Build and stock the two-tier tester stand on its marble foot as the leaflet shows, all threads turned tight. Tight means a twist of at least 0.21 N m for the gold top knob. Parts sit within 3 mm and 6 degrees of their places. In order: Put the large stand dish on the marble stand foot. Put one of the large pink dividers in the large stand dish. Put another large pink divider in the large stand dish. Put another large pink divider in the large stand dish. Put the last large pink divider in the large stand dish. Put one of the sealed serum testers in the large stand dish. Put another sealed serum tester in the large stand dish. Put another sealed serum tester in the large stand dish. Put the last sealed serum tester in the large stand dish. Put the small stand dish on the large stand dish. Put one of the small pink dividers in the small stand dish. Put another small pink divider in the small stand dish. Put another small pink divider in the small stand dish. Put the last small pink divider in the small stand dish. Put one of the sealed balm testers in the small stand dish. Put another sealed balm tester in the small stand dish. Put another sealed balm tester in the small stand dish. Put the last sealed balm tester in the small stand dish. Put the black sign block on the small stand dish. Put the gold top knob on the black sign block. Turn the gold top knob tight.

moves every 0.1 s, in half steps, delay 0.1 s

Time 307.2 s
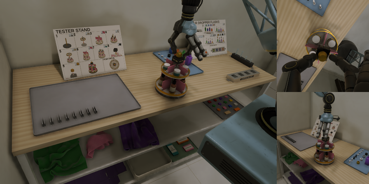C537 R566606494504600498586496449038t500468676i530625657m500530678r470624657e547472401

R498500498498412498500
R500498498498412500500
R502498500500412500500
R500498500500412500500
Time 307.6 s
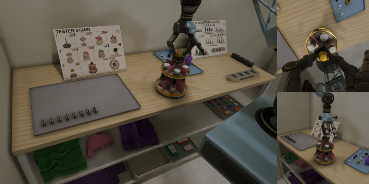C537 R565606494505600500599495511038t500468676i530625657m500530678r470625657e555468402

R500500498500414498500
R500500498500414500500
R502500498498412500500
R502498498498412500500
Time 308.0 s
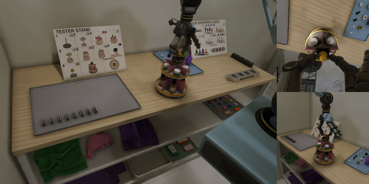C537 R565606494505600503572495569038t500468676i530625657m500530678r470625657e564463402

R500500500500412498500
R500500498500412500500
R502498498498412500500
R504498499498412500500
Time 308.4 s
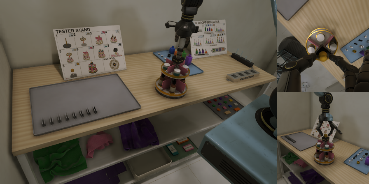C537 R565606494503600505516495599038t500468676i530625657m500530678r470625657e573460404

R502500502500412500500
R500500500500412500500
R502500500498412500500
R502500500498412498500
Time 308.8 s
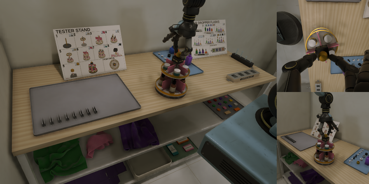C537 R565606494500600505453496588038t500468676i530625657m500530678r470625657e582458406

R502500500500412500500
R500498500500412500500
R502498502498412500500
R502500502498412500500
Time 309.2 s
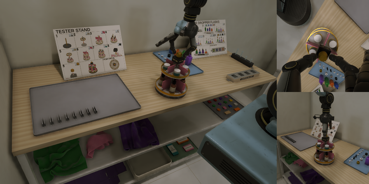C537 R566605494498600504409497541038t500468676i530625657m500530678r470625657e590458409

R502500502498412500500
R502500500500412500500
R500500500500412500500e526506513
R500502500500412498500
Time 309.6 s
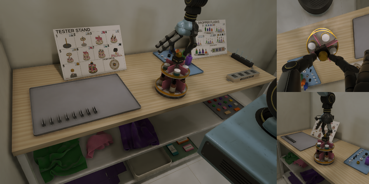C537 R566606494497600502403497478038t500468676i530625657m500530678r470625657e598459412

R500500502498414498500
R500500502498412500500
R500500502498412500500
R500500500500412500500
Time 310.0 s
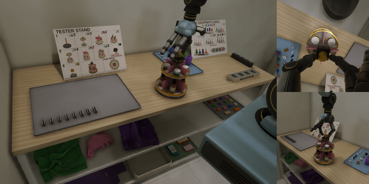C537 R566606494497600499436497423038t500468676i530625657m500530678r470625657e604460416

R498500500500412500500
R500500500500412500500
R500500502500412498500
R498500500500412498500
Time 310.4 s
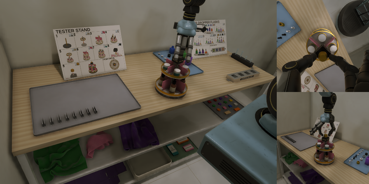C537 R566606494499600497495497400038t500468676i530625657m500530678r470625657e610462419

R498500500498416498500
R500500500498434500500
R500500500500454500500e536512515
R498500498500468500500e549516519
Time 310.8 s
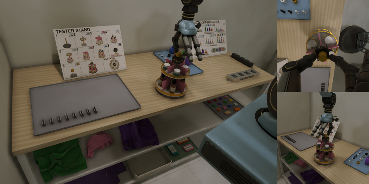C537 R566606494502600497548496412038t500468676i530625657m500530678r470625657e616464422

R500500500
R500500502
R498498500500500500500
hold
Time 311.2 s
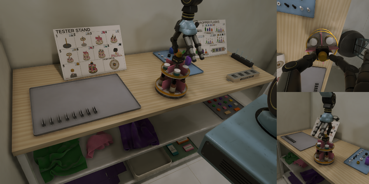C537 R566606494502600497557496418038t500468676i530625657m500530678r470625657e622467424

R502500500
hold
hold
hold
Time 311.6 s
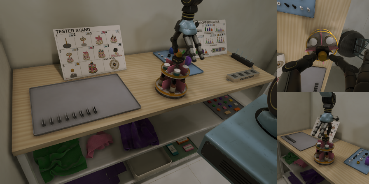C537 R566606494502600497557496418038t500468676i530625657m500530678r470625657e622466424

R500500498
hold
hold
hold
R498500500t500502500m500497500e511506505
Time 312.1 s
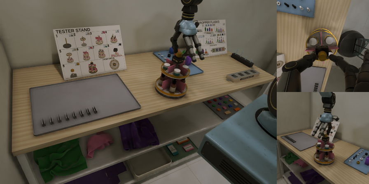C537 R566606494502600497557496418038t500468676i530625657m500530678r470625657e622466424

Rt500505500m500494500e515508508
Rt500508500m500491500
Rt500509500m500495500e515506508
R498500500t500499500m500499500
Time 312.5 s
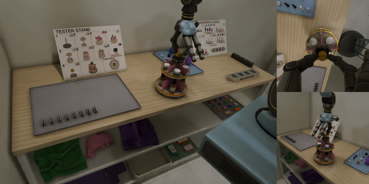C537 R566606494502600497557496418030t500472676i530625657m500525678r470625657e624467425

Rt500510496i500497503m500482493r500497503e519510507
Rt500521491i500493506m500465484r500493506
R500500500500504500500t500530487i500493506m500454475r500493506e517508506
R500500500500520500500t500529487i500492506m500456476r500492506
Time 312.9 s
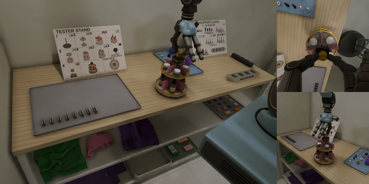C537 R565606494502600497557496418026t500474675i530622659m500523678r470622659e627469427

R500500500500544502500t500529487i500492506m500455476r500492506e484488490
R500498500500572502500i500492506r500492506
R502498500500592502500i500492505r500492505
R502498498500600502500i500492505r500492505
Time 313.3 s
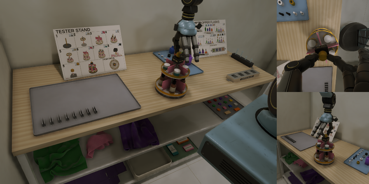C537 R565606494501600497530497405025t500475675i530613667m500523678r470612667e624467425

R502500498500602502500i500492505r500493504
R502500498500602500500i500492505r500492504
R503498495500602500500
R501500496500600502500r500494503
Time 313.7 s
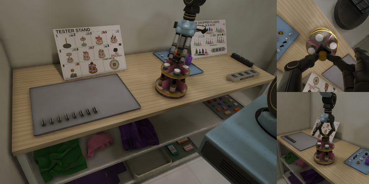C537 R565606494497600498457497410025t500475675i530603673m500523678r470603672e617464421

R501500496500600502500i500499500r500494503
R501500496500598502500
R501500494500598500500i500499500
R501500494500596500500i500497501
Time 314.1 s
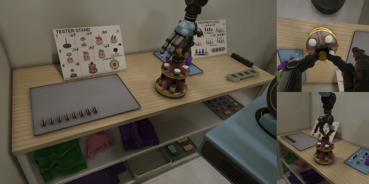C537 R565606494495600501408496461025t500475675i530599675m500523678r470596676e610460417

R501500494500594500500
R499500494500592502500i500496501
R499500494500592502500
R499500494500594502500
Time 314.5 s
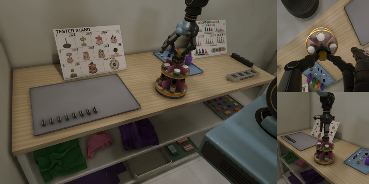C537 R566606494496600505405495529025t500475675i530596676m500523678r470595676e601458412

R497500494500594500500
R497500494500592500500
R497500494500592500500
R497500494500592502500
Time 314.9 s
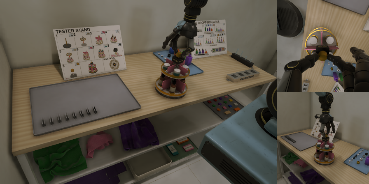C537 R566606494499600507445494583025t500475675i530594676m500523678r470595676e593458409

R497500496500592502500
R495500497500592502500
R495500497500594500500
R495500497500594500500
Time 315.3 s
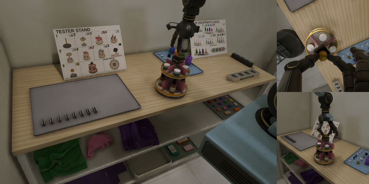C537 R565606494502600507509493599025t500475675i530594676m500523678r470595676e584458406

R496500499500594500500
R496500499500596502500
R498500498500596502500
R498500498500596502500
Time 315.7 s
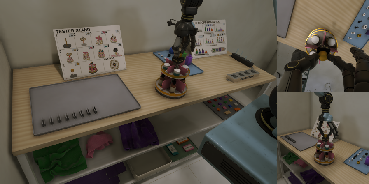C537 R565606494505600504571494570025t500475675i530594676m500523678r470595676e575460405

R498500500500598500500
R498500500500600500500
R498500500500602502500
R500500500500602502500
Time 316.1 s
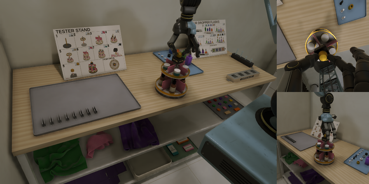C537 R565606494505600501600494506025t500475675i530594676m500523678r470595676e565463404

R500500500500602502500
R500500500500602502500
R502500500500604502500
R502500500500604502500
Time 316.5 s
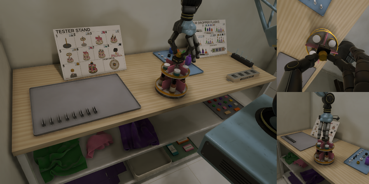C537 R565606494503600498577496436025t500475675i530594676m500523678r470595676e557467403

R502500500500602502500
R502500500500602502500
R502502498500590502500
R502500498500564500500e458526490
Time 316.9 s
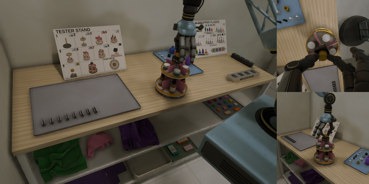C537 R565606494500600497512497401025t500475675i530594676m500523678r470595676e549472402

R504502497500544500500e433544485
R502502498500528500500e433546485
hold
R502500498
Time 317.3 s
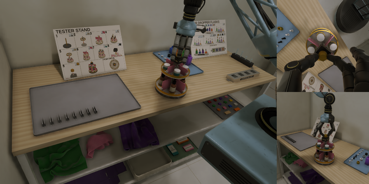C537 R565606494498600497475497403025t500475675i530594676m500523678r470595676e537480400

hold
Rt500527488m500457476
Rt500514495m500478491
Rt500499500m500499500
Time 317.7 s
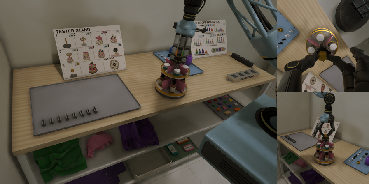C537 R565606494498600497474496404025t500474675i530594676m500523678r470595676e536480399

Rm500501500
hold
Rt500501500
Rt500499500i500502499m500501500r500502499
Rt500496500m500504500
Rm500505500
Rt500497499m500503500
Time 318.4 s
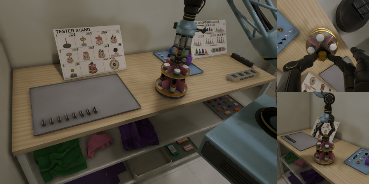C537 R565606494498600497474497403034t500470676i530595675m500527678r470596676e536480399

Rt500499500i500511495m500502500r500511494
R500500500500490500500i500519490r500517490e488510498
R500498502500472500500i500517490r500516490e479516497
R500498502500448500500i500516489r500515489
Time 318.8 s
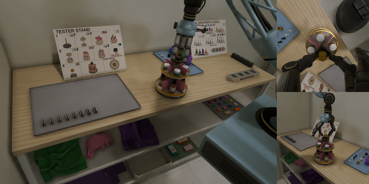C537 R565606494498600497479496402038t500468675i530609669m500529678r470608669e536481399

R500500502500426500500i500512491r500512491
R502498502500414500500i500509493
R498500500500412498500r500506496
R496500501500412498500e541470506
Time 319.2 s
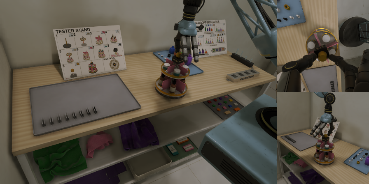C537 R566606494500600496533496406038t500468675i530624658m500530678r470622659e539479400

R498500500498412498500i500501499
R500498502498412500500
R498498500500412500500
R498498500500412500500
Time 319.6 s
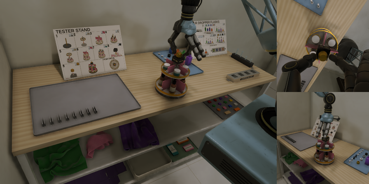C537 R565606494503600496583495445038t500468675i530624658m500530678r470624657e547473402

R500498500500412500500
R500500500498412500500
R500500498498412500500i500502498
R500500498500412500500
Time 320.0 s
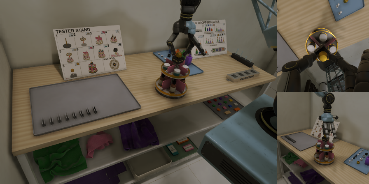C537 R565606494505600498600495507038t500468675i530623658m500530678r470624657e555468402

R500498498500412500500
R500498498500412498500
R500500498498412498500
R500500498498414500500
